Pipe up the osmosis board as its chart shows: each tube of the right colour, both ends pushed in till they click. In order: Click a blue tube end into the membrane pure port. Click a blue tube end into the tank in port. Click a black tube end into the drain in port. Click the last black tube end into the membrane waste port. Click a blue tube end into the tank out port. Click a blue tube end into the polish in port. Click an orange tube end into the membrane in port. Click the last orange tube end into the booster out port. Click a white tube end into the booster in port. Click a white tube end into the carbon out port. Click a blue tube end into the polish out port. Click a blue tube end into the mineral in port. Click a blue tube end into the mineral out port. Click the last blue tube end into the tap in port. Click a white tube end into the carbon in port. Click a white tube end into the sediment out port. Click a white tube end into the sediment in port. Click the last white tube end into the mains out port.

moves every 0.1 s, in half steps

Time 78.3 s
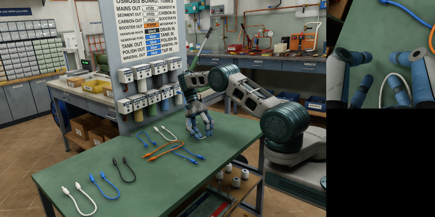C520 R537628499521585453465552578050t500465658i535500657m500534657r466500658e554556470

R509502458
R510502459
R510502459
R511502457
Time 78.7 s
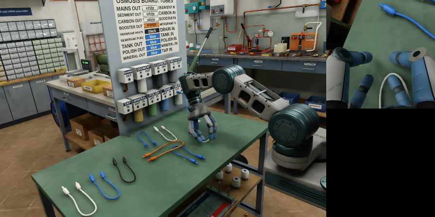C520 R539628490521586453465552578050t500465658i535500657m500534657r466500658e557556463

R511502457
R511502457m500502502
R510504459
R510504459
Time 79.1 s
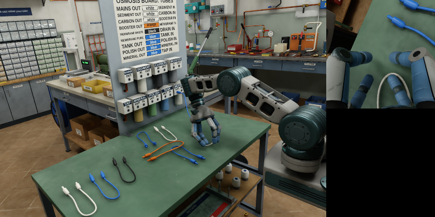C520 R542628482521586453465552578049t500465658i535500657m500534657r466500658e560556456

R511502457
R511502457
R508504467m500504501
R504504482
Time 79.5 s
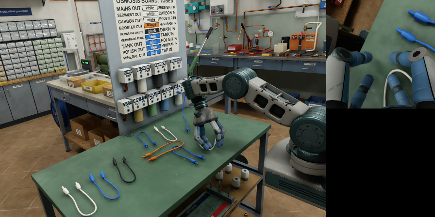C520 R544628474521586453465552578049t500465658i535500657m500533658r466500658e563557450

hold
hold
R499496504m500505501
R497486508
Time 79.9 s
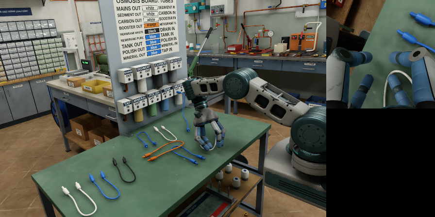C520 R544628473521585452465552578050t500465658i535500657m500535658r466500658e563556450

R495468515
R493454519t500501500m500498500r501500500
R489440524t500504499i495500499m500492498r506500499
R487436529499498502500t500503500i497500500m500495499r502500500
